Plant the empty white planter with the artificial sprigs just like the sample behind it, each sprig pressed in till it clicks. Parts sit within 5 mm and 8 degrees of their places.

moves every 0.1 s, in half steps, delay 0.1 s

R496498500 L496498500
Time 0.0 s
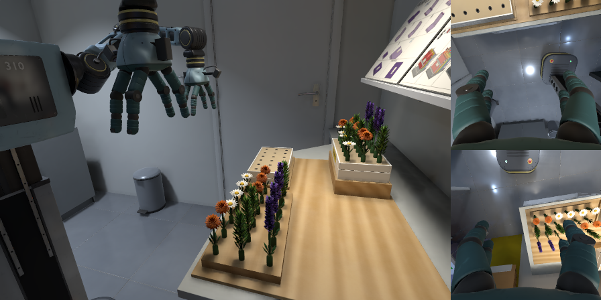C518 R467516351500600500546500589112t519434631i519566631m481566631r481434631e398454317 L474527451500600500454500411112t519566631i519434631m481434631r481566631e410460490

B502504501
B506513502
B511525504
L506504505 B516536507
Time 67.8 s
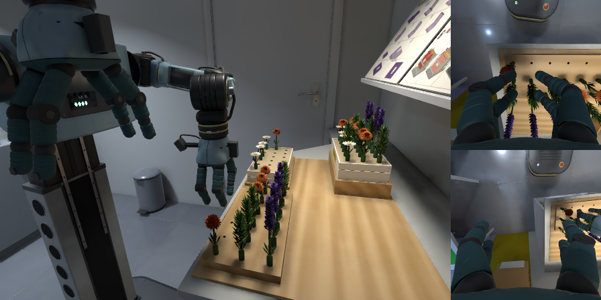C518 R461515312500600500541500591112t519434631i519566631m481566631r481434631e387463292 L490563361500600501532499595028t518522631i519478631m481478631r481522631e491508439

L480510459
hold
hold
hold
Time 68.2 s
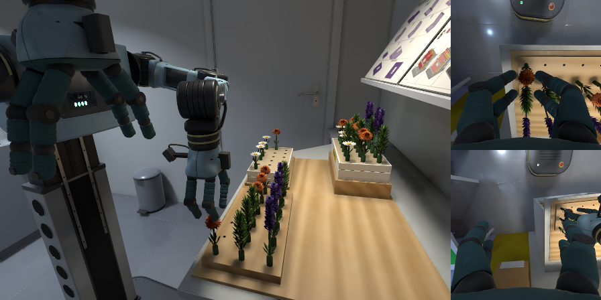C518 R461515312500600500541500591112t519434631i519566631m481566631r481434631e387463292 L487565354500600500532500595028t518522631i519478631m481478631r481522631e487509430

hold
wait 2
L499498504
L501498506
hold
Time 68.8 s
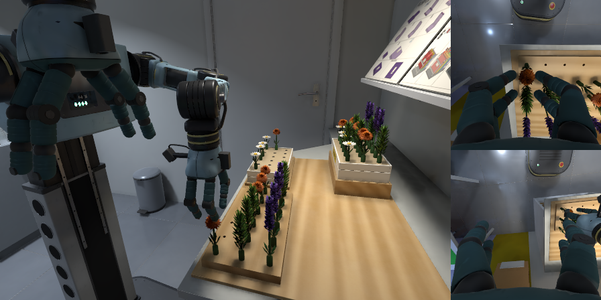C518 R461515312500600500541500591112t519434631i519566631m481566631r481434631e387463292 L487565354500600500533500595028t518522631i519478631m481478631r481522631e487509430

L501500506
hold
hold
hold
L500522502
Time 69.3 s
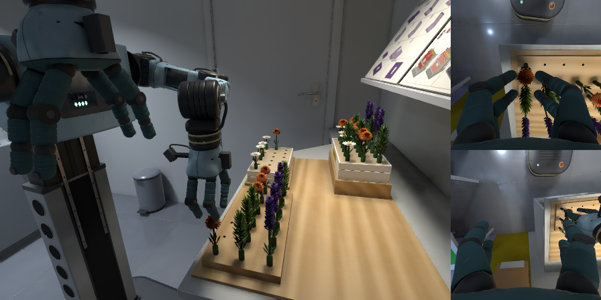C518 R461515312500600500541500591112t519434631i519566631m481566631r481434631e387463292 L488565354500600500533500595028t518522631i519478631m481478631r481522631e487509431

L500544502i500501500m500501500
L500550502t500496499i500506498m500506498r500495498
L499540504t501500500i500501500m500501500r500500501
L499524504t500497499i500505499m500505499r500495499
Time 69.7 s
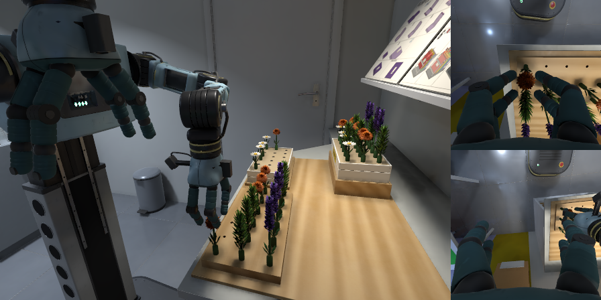C518 R461515312500600500541500591112t519434631i519566631m481566631r481434631e387463292 L488570354500600500533500595026t518521631i519479631m481479631r481521630e486511431

Lt500501501i500499501m500498501r500501501
hold
Lt500497501i500503501m500503501r500497501
Lt500495500
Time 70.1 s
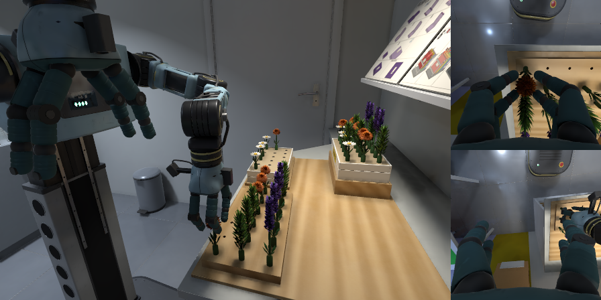C518 R461515312500600500541500591112t519434631i519566631m481566631r481434631e387463292 L488573354500600500533500595023t518520631i519481631m481481631r481520631e486513431

Lt500494500i500505500m500505500r500495500
Lt500499500i500503500m500501500r500497500
Lt500497499i500506498m500506498r500495498
Lt500495497i500510496m500510496r500491496
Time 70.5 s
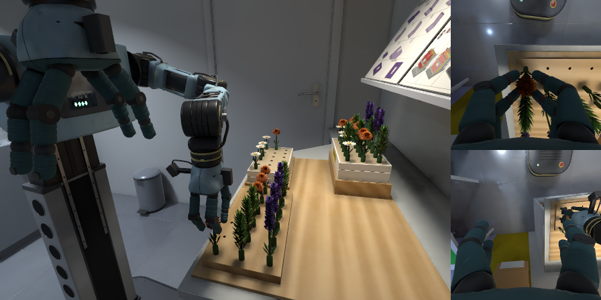C518 R461515312500600500541500591112t519434631i519566631m481566631r481434631e387463292 L488573354500600500533500595018t518517632i519483632m481483632r481517632e486513431

hold
Lt500495498i500508497r500493497
Lr500493498
hold
Lm500507498
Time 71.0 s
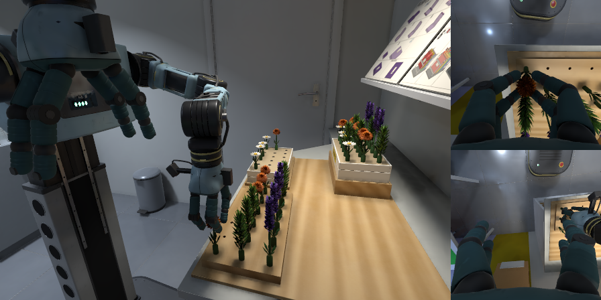C518 R461515312500600500541500591112t519434631i519566631m481566631r481434631e387463292 L488573354500600500533500595014t518516630i519485631m481485631r481516631e486513431

hold
hold
L498468502e506478501
L499438506
L509416524
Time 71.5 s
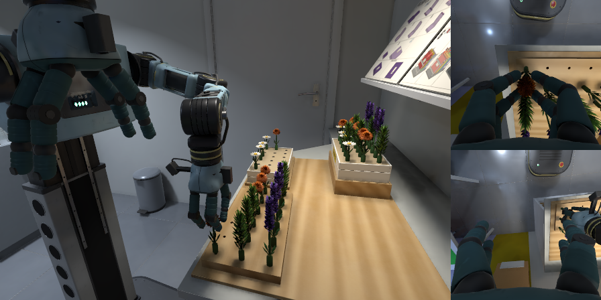C518 R461515312500600500541500591112t519434631i519566631m481566631r481434631e387463292 L488571354500600500533500595014t518515630i519485631m481485631r481515631e486512431

L517412545
L530416571
L539424593
L548434610
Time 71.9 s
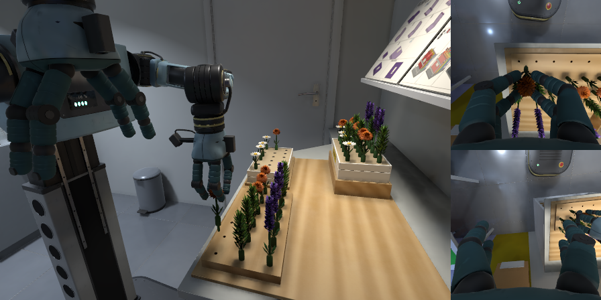C518 R461515312500600500541500591112t519434631i519566631m481566631r481434631e387463292 L491557361500600499533500595014t518515630i519485631m481485631r481515631e490506437

L553442621
L556450628
L557458632e511482617
L559464634e502480620
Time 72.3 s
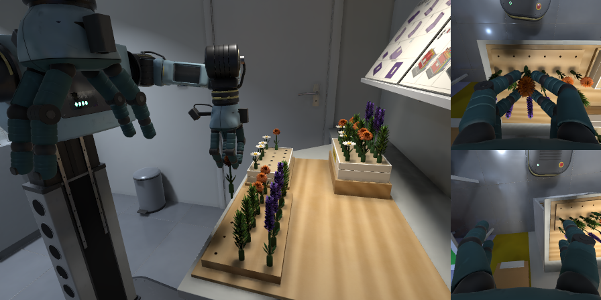C518 R461515312500600500541500591112t519434631i519566631m481566631r481434631e387463292 L500548380500600499533501595013t518515630i519485631m481485631r481515631e495503454

L558470636e492482618
L558474638e485482613
L558478638
L558484638
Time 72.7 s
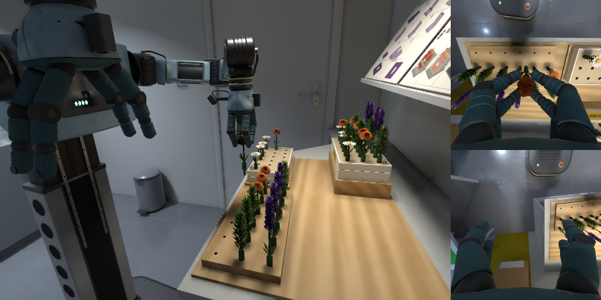C518 R461515312500600500541500591112t519434631i519566631m481566631r481434631e387462292 L509543402500600499533501595013t518515630i519485631m481485631r481515631e494500475

L558486636
L560492638
L560498638
L558504638
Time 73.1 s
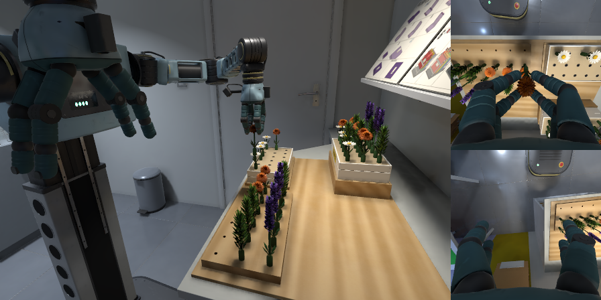C518 R461515312500600500541500591112t519434631i519566631m481566631r481434631e387463292 L519541425500600499533501595013t518515630i519485631m481485631r481515631e489498492

L558510636
L559516634
L557522634
L555530632
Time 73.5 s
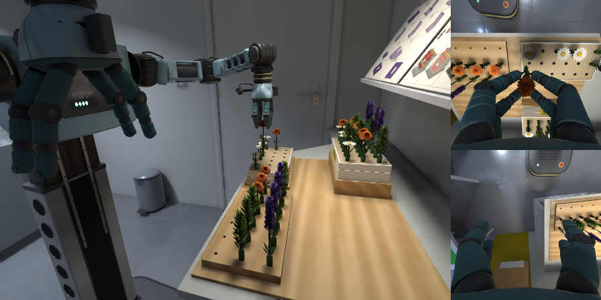C518 R461515313500600500541500591112t519434631i519566631m481566631r481434631e387463292 L529543447500600499533501595013t518515630i519485631m481485631r481515631e481497504

L554536627
L551540619
L546540608
L537534591
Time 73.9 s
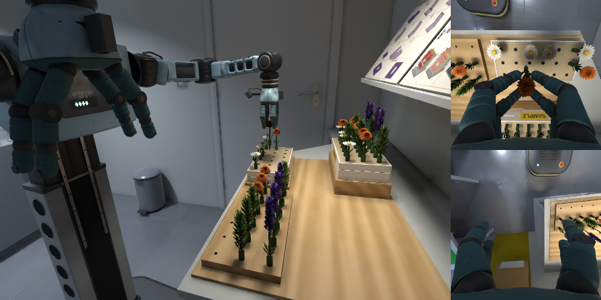C518 R462515313500600500541500591112t519434631i519566631m481566631r481434631e387463292 L538549468500600499533501595013t518515630i519485631m481485631r481515631e475497510

L528528569e495496505
L516516543
hold
L501500506
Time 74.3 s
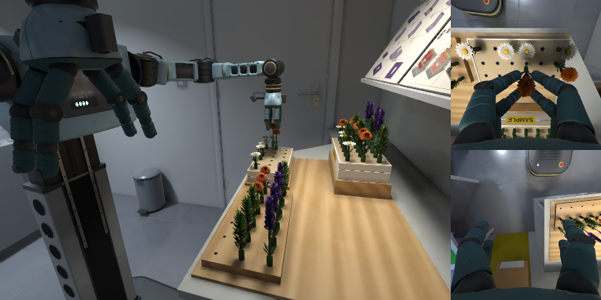C518 R462515313500600500541500591112t519434631i519566631m481566631r481434631e387463292 L543553479500600500533501595013t518515630i519485631m481485631r481515631e474497512

hold
hold
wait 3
L497498495
hold
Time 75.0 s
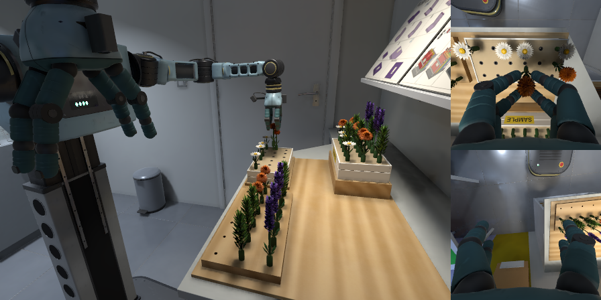C518 R462515313500600500541500591112t519434631i519566631m481566631r481434631e387463292 L543553479500600500533500595013t518515630i519485631m481485631r481515631e474497512

L497498495
hold
hold
hold
L496518499
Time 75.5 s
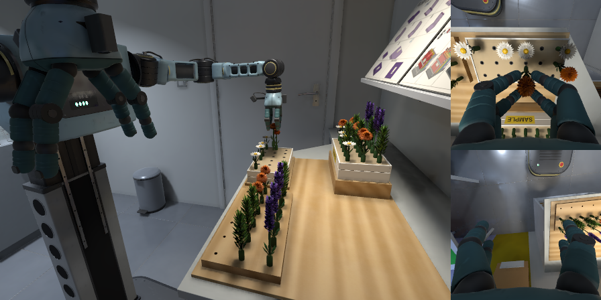C518 R462515313500600500541500591112t519434631i519566631m481566631r481434631e387463292 L543553479500600500533500595013t518515630i519485631m481485631r481515631e474497512

L496534499
L496538499
L498530500
L498524500
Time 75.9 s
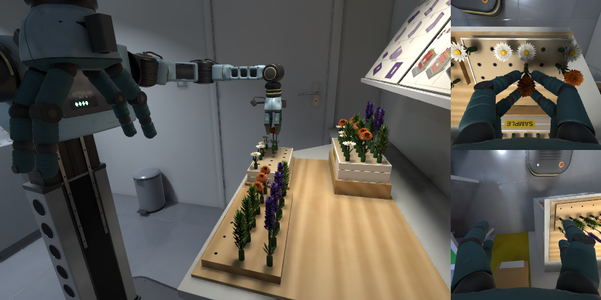C518 R462515313500600500541500591112t519434631i519566631m481566631r481434631e387463292 L543558478500600500533500595013t518515630i519485631m481485631r481515631e474498512

L498520500
hold
hold
hold
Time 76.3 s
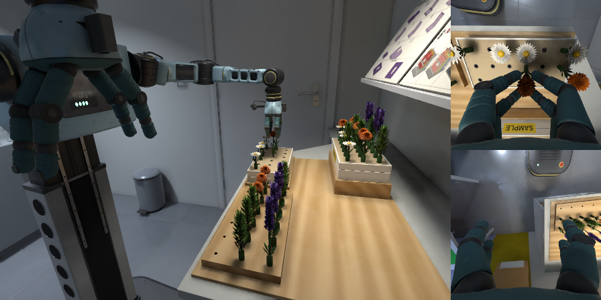C518 R462515313500600500541500591112t519434631i519566631m481566631r481434631e387463292 L543562478500600500533500595013t518515630i519485631m481485631r481515631e474499511

hold
L498512500t500497499m500507497
L498524500
L498528500
L498522500
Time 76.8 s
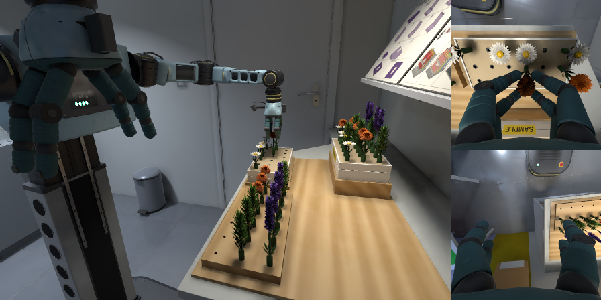C518 R462515313500600500541500591112t519434631i519566631m481566631r481434631e387463292 L543563478500600500533500595013t519515630i519486630m481486630r481515631e474499511

L498512500
hold
hold
hold
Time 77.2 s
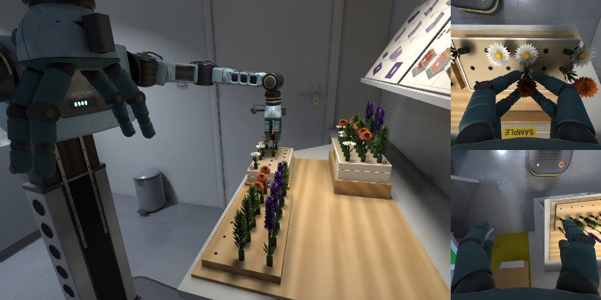C518 R461515312500600500541500591112t519434631i519566631m481566631r481434631e388463292 L543565478501600500533500595014t519516630i519486630m481486630r481516631e474500511

L498500500
L498494500
L498492500
hold
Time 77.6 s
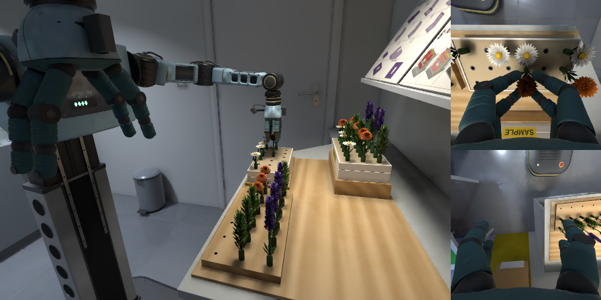C518 R461515312500600500541500591112t519434631i519566631m481566631r481434631e388463292 L543565478500600500533500595014t519516630i519485630m481485630r481516631e474500511

L498494500
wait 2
L498498500t500498500i500504499m500503499r500496499
L498500500t500499500i500501500m500501500r500500499
Lt500502500i500498500m500498500r500502500
L498498500t500503500i500498500m500498500r500503500
L498474500r500502500
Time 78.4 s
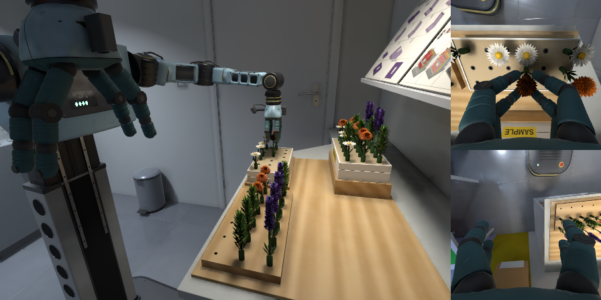C518 R461515313500600500541500591112t519434631i519566631m481566631r481434631e387463292 L543565478500600500533500595017t519517631i519484631m481484631r481517631e474499511

L498446498
L495428493t500499500
L492428485t500501500i500496500m500497500r500503500
L484446459t500502500m500496500
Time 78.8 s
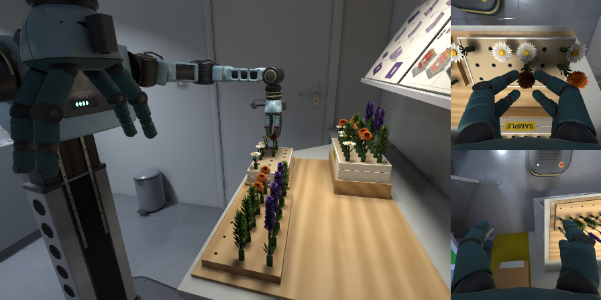C518 R462515313500600500541500591112t519434631i519566631m481566631r481434631e387463292 L543559478500600500533500595020t519519631i519483631m481483631r481519631e474498512

L477468428i500496500
L467490398t500502500m500497500
L462506377
L457518366e539512455
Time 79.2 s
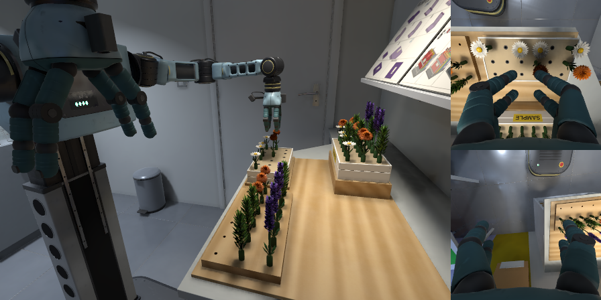C518 R462515313500600500541500591112t519434631i519566631m481566631r481434631e387463292 L540552468501600500533500595026t519521631i519479631m481479631r481522631e476498510

L456528362
L454532362
L456538366
L455538368
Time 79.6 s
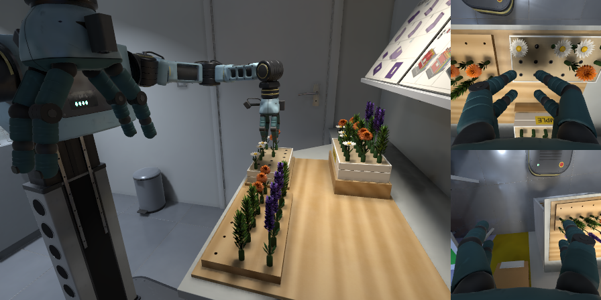C518 R462515313500600500541500591112t519434631i519566631m481566631r481434631e387462292 L534556446500600501532499595027t519522631i519478631m481478631r481522631e482500502

L459540372
L462536389
L469530410e525516439
L480518442
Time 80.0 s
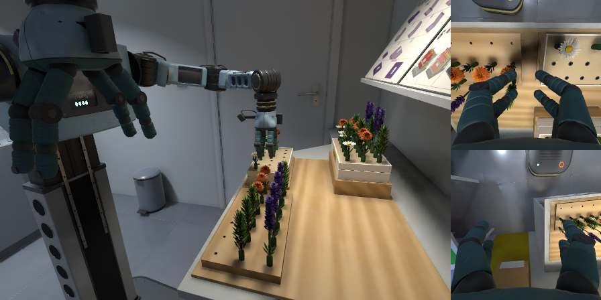C518 R462515312500600500541500591112t519434631i519566631m481566631r481434631e387462292 L527563425500600501533499595027t519522631i519478631m481478631r481522631e488505491

hold
hold
hold
hold
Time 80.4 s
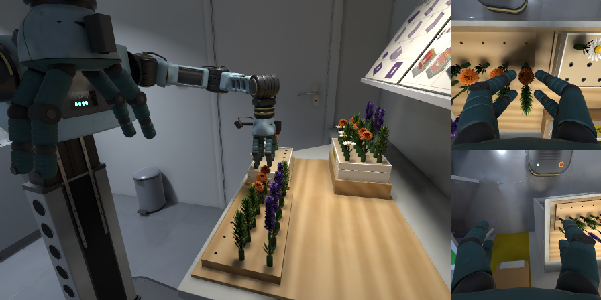C518 R461515312500600500541500591112t519434631i519566631m481566631r481434631e387463292 L525565417500600500533500595027t519522631i519478631m481478631r481522631e490506486

hold
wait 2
L499498504
hold
hold
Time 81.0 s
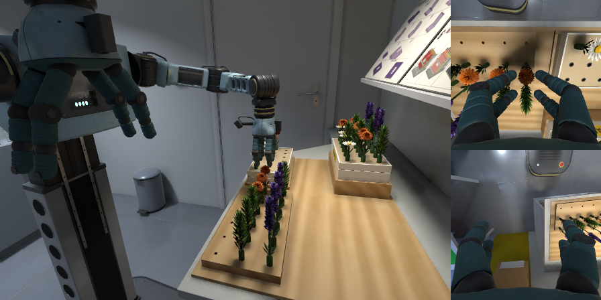C518 R461515312500600500541500591112t519434631i519566631m481566631r481434631e387463292 L525565418500600500533500595027t519522631i519478631m481478631r481522631e490506486

L498500502
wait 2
L498524500
L498544500i500501500r500499500
L498552502t500496499i500506498m500505499r500494499
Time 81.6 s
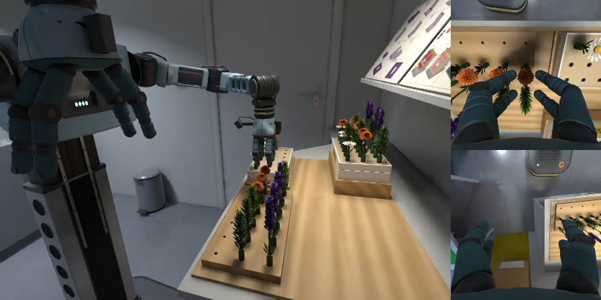C518 R461515312500600500541500591112t519434631i519566631m481566631r481434631e387463292 L525566418500600500533500595027t519522631i519478631m481478631r481522631e490506486

L500540502t499500500i500501500m500499500r500500501
L498524502t500497499i500505499m500505499r500496499
Lt500501501i500498501m500500501r500502501
Lr500501500
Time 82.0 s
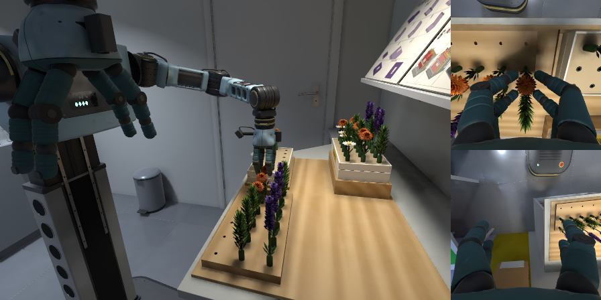C518 R462515312500600500541500591112t519434631i519566631m481566631r481434631e387463292 L525573418500600500533500595023t519520630i519481631m481480630r481520631e490509485

Lt500497501i500503501m500503501r500496501
Lt500495500m500505500r500495500
Lt500494500i500505500m500505500r500495500
Lt500494500i500501500m500503500r500499500
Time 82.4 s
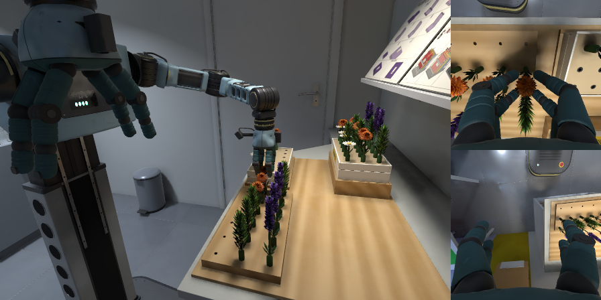C518 R461515312500600500541500591112t519434631i519566631m481566631r481434631e387463292 L525574418500600500533500595019t519518631i519482631m481482631r481518632e490509485

Lt500497499i500506498m500505498r500494498
Lt500495497i500510496m500510496r500490496
Lt500497498m500508497r500491497
Li500508497
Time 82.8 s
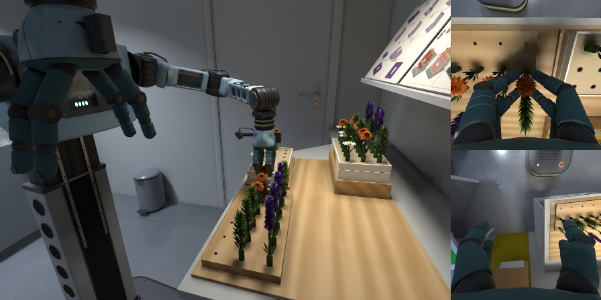C518 R461515312500600500541500591112t519434631i519566631m481566631r481434631e387463292 L525574418500600500533500595016t519515631i519484631m481484631r481516631e490509485

Lr500493498
hold
hold
L500466502t500496499
L499436506
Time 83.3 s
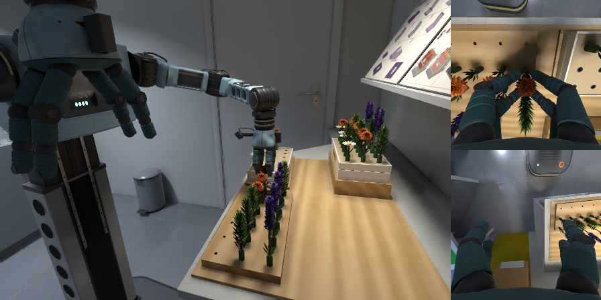C518 R461515312500600500541500591112t519434631i519566631m481566631r481434631e387463292 L525574418500600500533500595014t519516631i519485631m481484631r481515631e490509485

L505418523m500507498
L509420546r500493497
L517432573
L524446595
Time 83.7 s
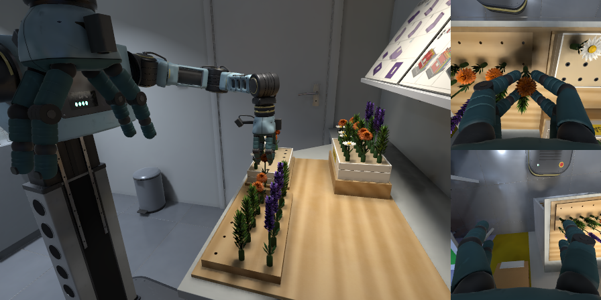C518 R461515312500600500541500591112t519434631i519566631m481566631r481434631e387463292 L526563421501600500533500595014t519515631i519485631m481485631r481515631e489505488

L528460609
L529470618
L529480618
L528488611
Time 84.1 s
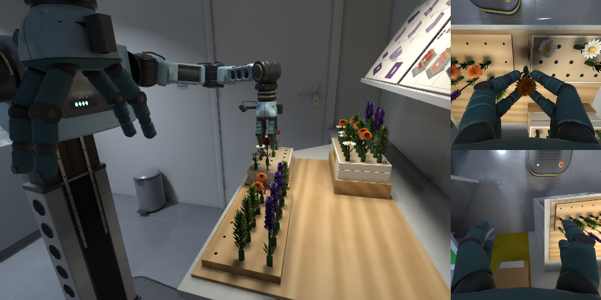C518 R462515313500600500541500591112t519434631i519566631m481566631r481434631e387463292 L531555437500600499533500595014t519515631i519485631m481485631r481514630e484502499

L524494595
L519496576
L511498548
hold
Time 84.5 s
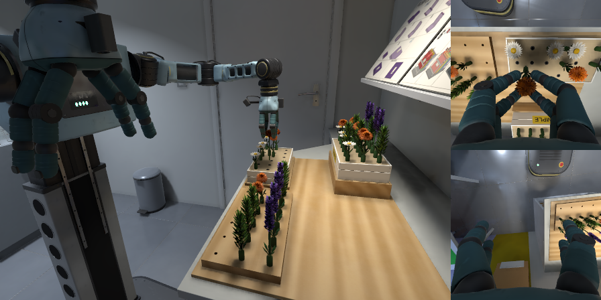C518 R461515313500600500541500591112t519434631i519566631m481566631r481434631e387463292 L535554454500600499533501595013t519515631i519485631m481485631r481514630e479500506

hold
L498498502
hold
hold
L496518499
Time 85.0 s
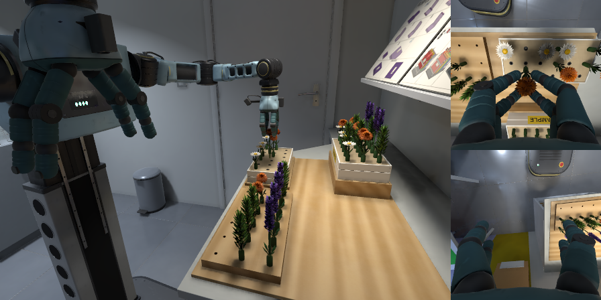C518 R462515313500600500541500591112t519434631i519566631m481566631r481434631e387463292 L536553457500600500533500595013t519515631i519485631m481486631r481514630e478499507

L496534499i500507498r500495499e503504496
L496538499e503504496
L496530501e500500500
L496518501
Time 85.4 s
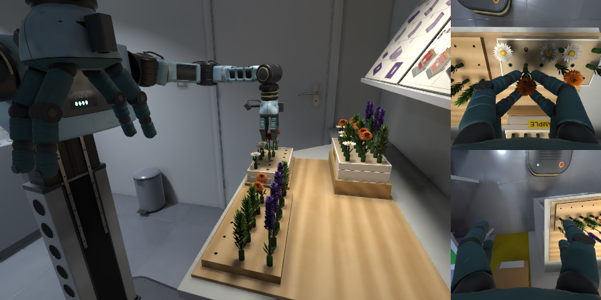C518 R462515313500600500541500591112t519434631i519566631m481566631r481434631e387462292 L536558457500600500533500595013t519515631i519486631m481486631r481514631e478500507

L498512502
L498510500
L498510500
L498508500t499496498i500506498m500506498r500494498
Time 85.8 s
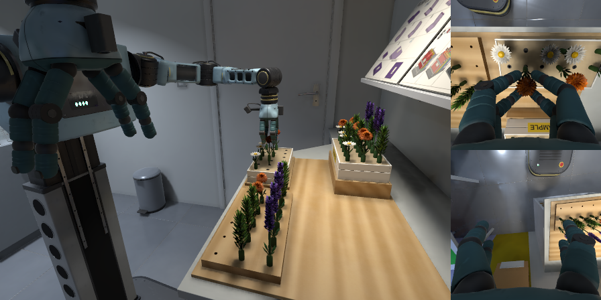C518 R461515313500600500541500591112t519434631i519566631m481566631r481434631e387463292 L535561457500600500533500595013t519515631i519486631m481486631r481514631e478500507

hold
hold
hold
hold
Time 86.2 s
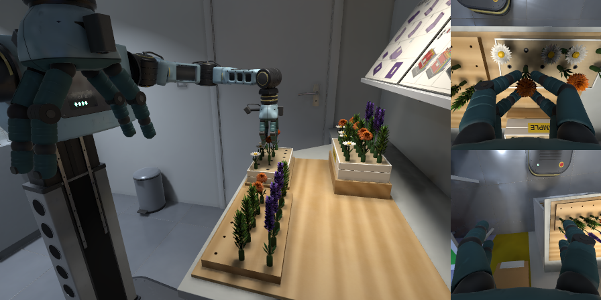C518 R461515312500600500541500591112t519434631i519566631m481566631r481434631e387463292 L535561457500600500533500595012t518514630i519486630m481486630r481514630e478500507

hold
hold
hold
L496496499
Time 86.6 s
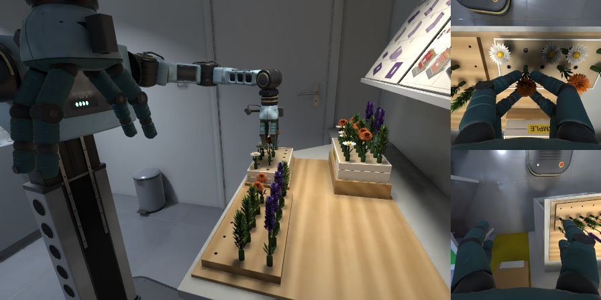C518 R462515313500600500541500591112t519434631i519566631m481566631r481434631e387463292 L536562457500600500533500595012t518514630i519486630m481486630r481514630e478500507

hold
L496498499
L496498499
hold
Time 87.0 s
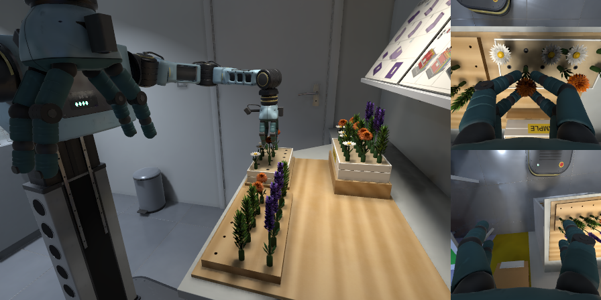C518 R462515313500600500541500591112t519434631i519566631m481566631r481434631e387463292 L535562457500600500533500595012t518514630i519486630m481486630r481513630e478500507

hold
L498512500
L498524500
L498528500
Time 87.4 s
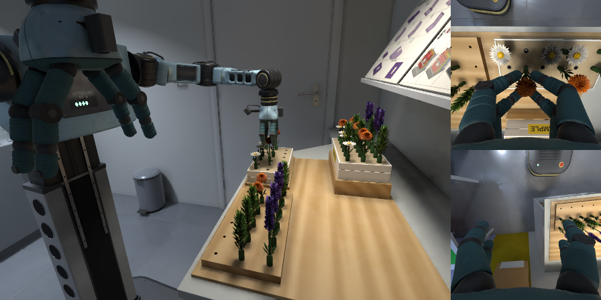C518 R462515313500600500541500591112t519434631i519566631m481566631r481434631e387463292 L535563457500600500533500595012t518514630i519486631m481486630r481513630e478500508

L498524500
hold
hold
hold
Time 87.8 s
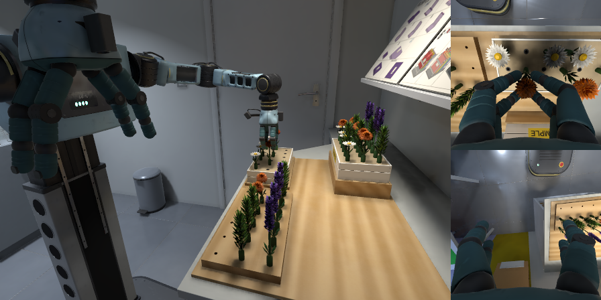C518 R461515313500600500541500591112t519434631i519566631m481566631r481434631e387463292 L535566457500600500533500595011t518514630i519486630m481487630r481513630e478501507

hold
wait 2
L496504501
L496506501
hold
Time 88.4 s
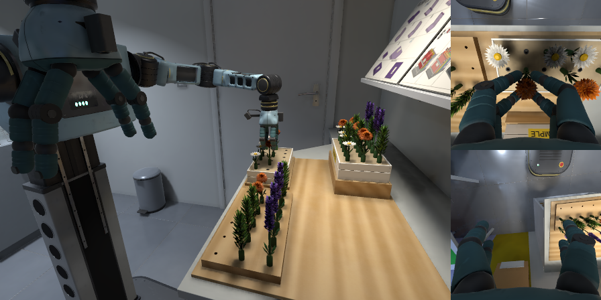C518 R461515313500600500541500591112t519434631i519566631m481566631r481434631e387463292 L535566457500600500533500595011t518514630i519487630m481487630r481513630e478501507

L498502500t500497500i500505499m500504499r500495498
hold
Li500503499
Lt500498500i500503499m500503499r500496499
